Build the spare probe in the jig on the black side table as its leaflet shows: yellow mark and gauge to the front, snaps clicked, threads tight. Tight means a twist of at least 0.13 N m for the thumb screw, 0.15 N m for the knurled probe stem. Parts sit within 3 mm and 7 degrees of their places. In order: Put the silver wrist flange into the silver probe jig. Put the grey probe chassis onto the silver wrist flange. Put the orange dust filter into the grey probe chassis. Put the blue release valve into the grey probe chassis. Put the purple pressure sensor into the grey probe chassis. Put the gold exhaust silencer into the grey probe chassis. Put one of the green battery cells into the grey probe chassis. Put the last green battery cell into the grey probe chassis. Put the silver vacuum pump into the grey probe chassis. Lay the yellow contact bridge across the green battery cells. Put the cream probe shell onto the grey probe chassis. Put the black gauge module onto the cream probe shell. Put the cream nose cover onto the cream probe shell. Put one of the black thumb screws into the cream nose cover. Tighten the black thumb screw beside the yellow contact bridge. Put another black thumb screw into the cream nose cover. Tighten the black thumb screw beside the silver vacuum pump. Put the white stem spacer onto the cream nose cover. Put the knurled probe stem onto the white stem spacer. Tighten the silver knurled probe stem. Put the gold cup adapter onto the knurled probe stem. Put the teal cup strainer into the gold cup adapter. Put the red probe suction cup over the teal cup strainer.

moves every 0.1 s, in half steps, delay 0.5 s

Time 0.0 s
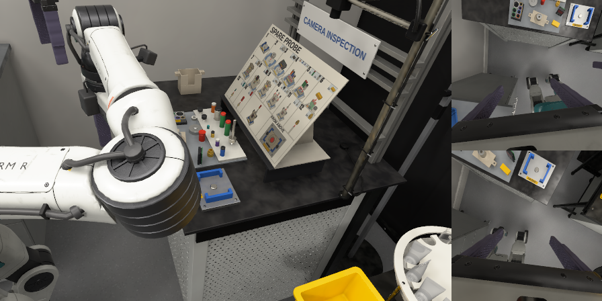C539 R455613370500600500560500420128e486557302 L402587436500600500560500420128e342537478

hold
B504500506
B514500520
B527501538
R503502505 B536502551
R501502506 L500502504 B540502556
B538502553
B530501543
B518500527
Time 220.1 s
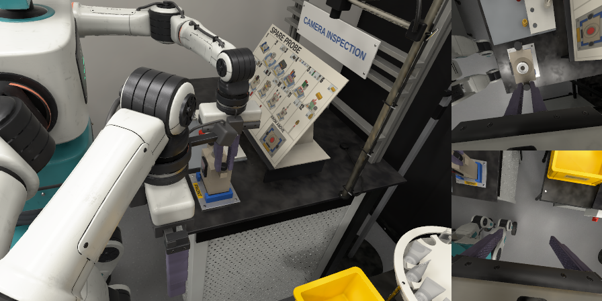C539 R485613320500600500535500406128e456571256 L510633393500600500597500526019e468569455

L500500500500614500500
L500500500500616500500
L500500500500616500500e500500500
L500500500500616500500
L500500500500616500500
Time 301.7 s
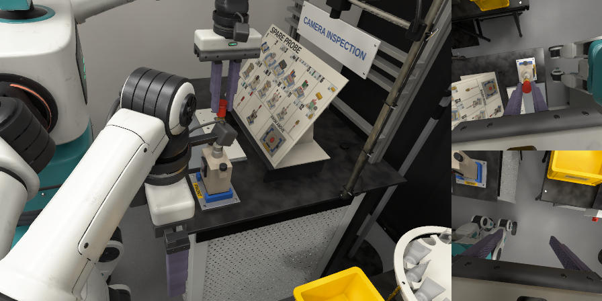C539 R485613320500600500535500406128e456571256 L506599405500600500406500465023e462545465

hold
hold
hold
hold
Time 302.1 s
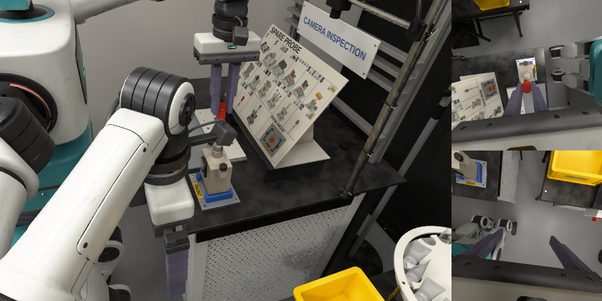C539 R485613320500600500535500406128e456571256 L506600405501600500406501465023e462546465

hold
hold
L500498500
L500496500
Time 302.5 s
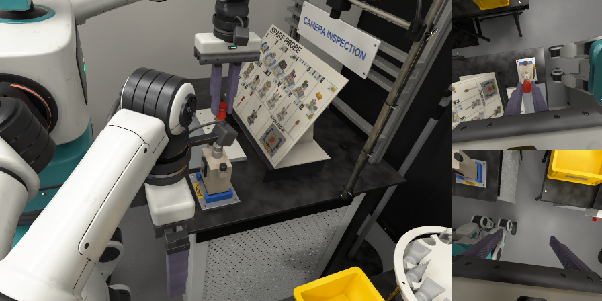C539 R485613320500600500535500406128e456571256 L506600405500600500406500465023e462546465

hold
L499500498
L499504498
L499508498
L500508500
L498512501
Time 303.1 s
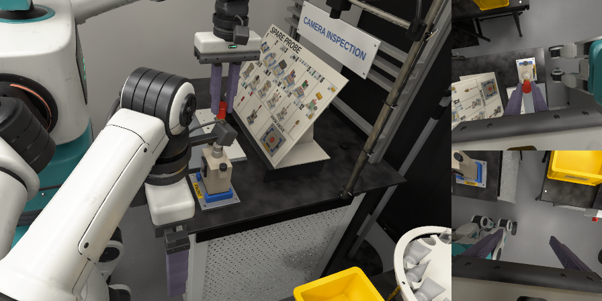C539 R485613320500600500535500406128e456571256 L506600405500600500406500465023e462546465

L500514500
L500500500
hold
hold
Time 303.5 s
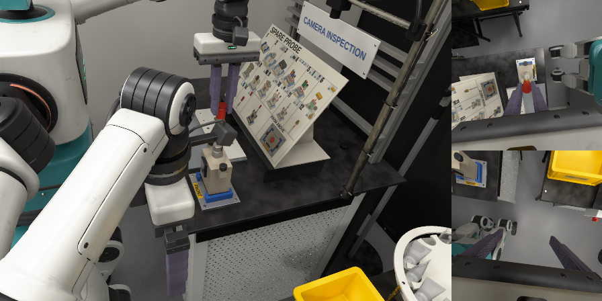C539 R485613320500600500535500406128e456571256 L506600405500600500406500465023e462546465

hold
hold
hold
hold
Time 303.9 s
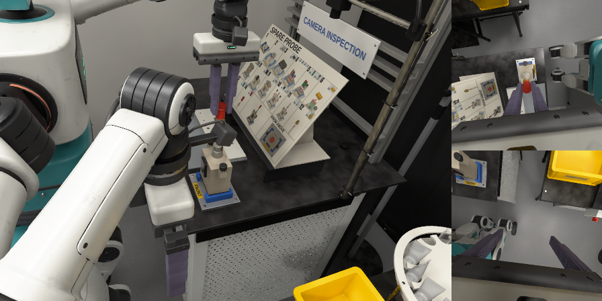C539 R485613320500600500535500406128e456571256 L506600405500600500406500465023e462546465

L501498502
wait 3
L500504500
L500508500
L500508500
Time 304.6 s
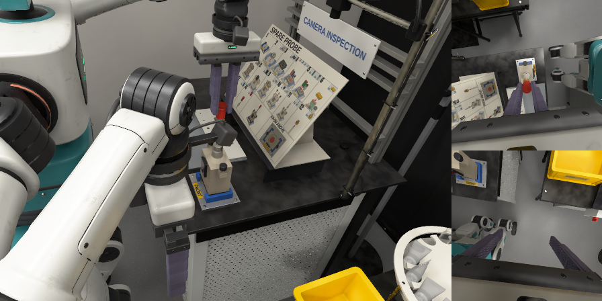C539 R485613320500600500535500406128e456571256 L506600405500600500406500465023e462546465

L500512500
L500500500
hold
hold
L500500500
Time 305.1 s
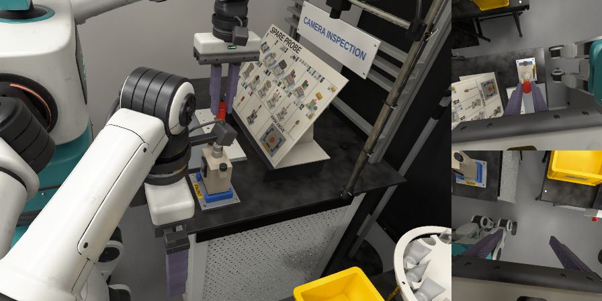C539 R485613320500600500535500406128e456571256 L506600405500600500406500465023e462546465

hold
hold
hold
hold
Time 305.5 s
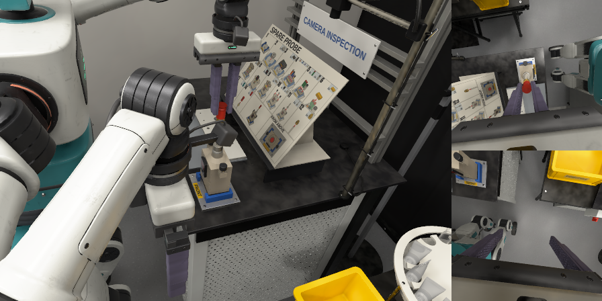C539 R485613320500600500535500406128e456571256 L506600405500600500406500465023e462546465

L500498500
hold
L501498502
L501502502
L502506499
L500508500
L500508500
L500508500
L500508500
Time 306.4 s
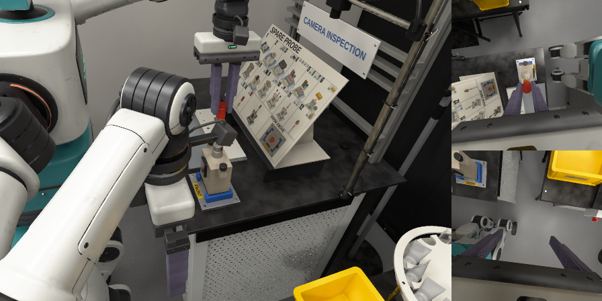C539 R485613320500600500535500406128e456571256 L506600405500600500406500466023e462546465

L500506500
hold
hold
L500510500
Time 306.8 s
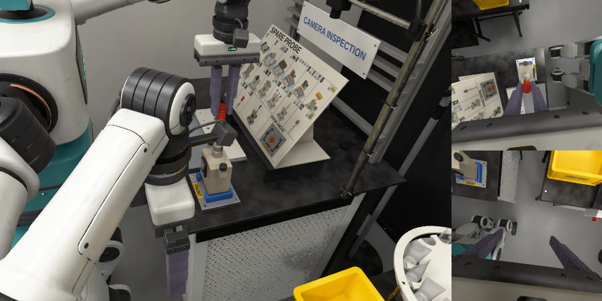C539 R485613320500600500535500406128e456571256 L506601405500600500406500466023e462547465

L500514500
L500520500
L500522500
L500524500
L500526500
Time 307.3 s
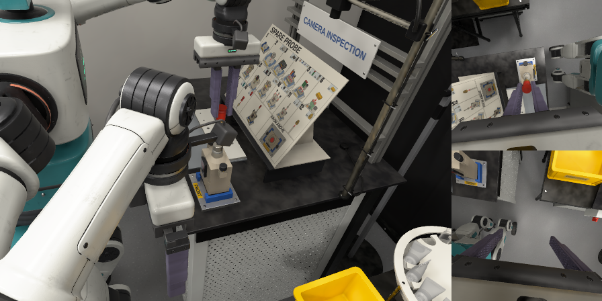C539 R485613320500600500535500406128e456571256 L506602405500600500406500465023e462547465

hold
L500524500
L500514500
L498504501
L498502501
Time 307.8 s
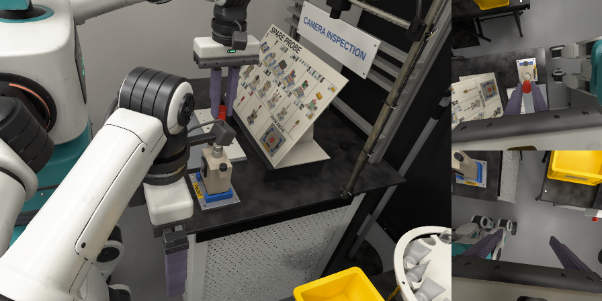C539 R485613320500600500535500406128e456571256 L506602405501600500406501465023e462548465

hold
hold
hold
L500500500
L500496500
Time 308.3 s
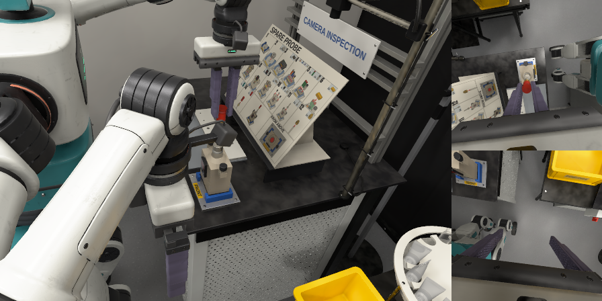C539 R485613320500600500535500406128e456571256 L506602405501600500406501465023e462548465

hold
L499494498
hold
hold
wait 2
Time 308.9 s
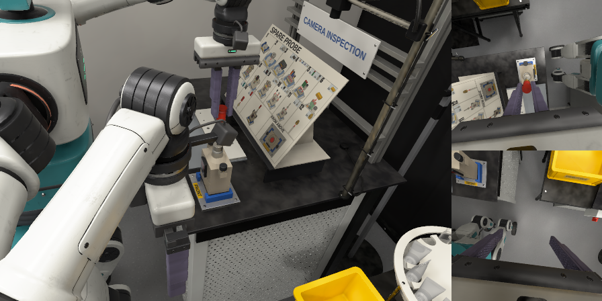C539 R485613320500600500535500406128e456571256 L506602405500600500406500465023e462548465

hold
L497498499
L497500499500500500510
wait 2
L500502500
L500498500
L500480500
L497460507
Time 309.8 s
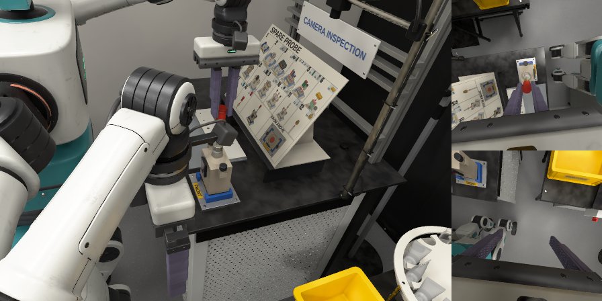C539 R485613320500600500535500406128e456571256 L506602405501600500406501465023e462548465

L482450532e480472526
L464450561500500500537e467468555
L450464584e449464578
L442480593e441480589
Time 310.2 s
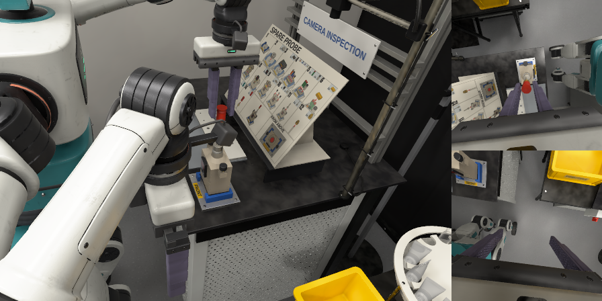C539 R485613320500600500535500406128e456571256 L506602405500600500406500465033e462548465

L442490593e442498586
L448498585e447508574
L463506559e461510552
L478510534
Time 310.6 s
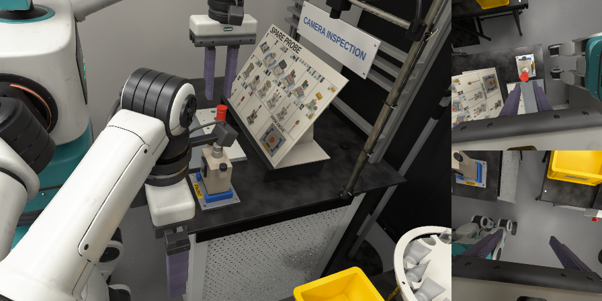C539 R485613320500600500535500406128e456571256 L502592412501600500406501465033e458542471

L492506514
L498502504
hold
hold
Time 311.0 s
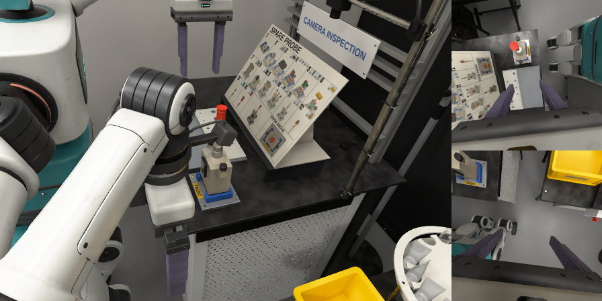C539 R485613320500600500535500406128e456571256 L490589432501600500406501465070e446540490

hold
hold
hold
hold
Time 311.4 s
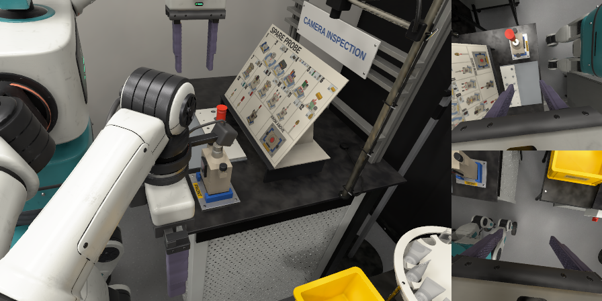C539 R485613320500600500535500406128e456571256 L487590437501600500406500465070e443542494

hold
hold
hold
hold
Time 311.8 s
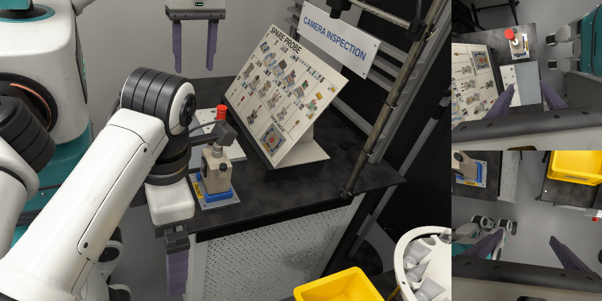C539 R485613320500600500535500406128e456571256 L487590436500600500406500465070e443542494

hold
hold
hold
hold
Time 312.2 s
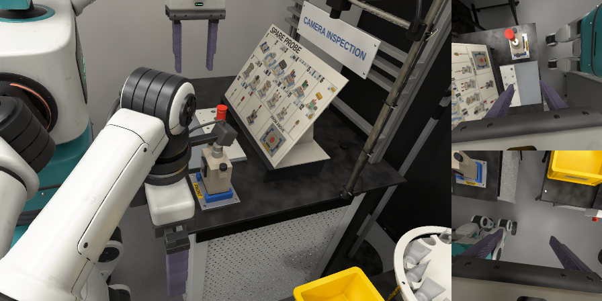C539 R485613320500600500535500406128e456571256 L487590436500600500406500465070e443542494

done
